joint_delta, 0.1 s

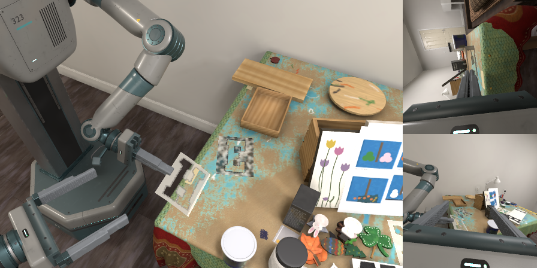R joints 22 51 1 97 125 -66 121, 618 -337 1023, 40 91 -7, 92 -40 1, 128. L joints 85 -13 -131 103 -162 107 47, 614 -110 811, 97 4 -26, -26 -1 -97, 2. Torso joints 630. Camera 940 -527 1607, -30 57 -77, 89 47 1

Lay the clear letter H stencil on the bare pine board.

R500500500500500500501500 L554516526533517525490498
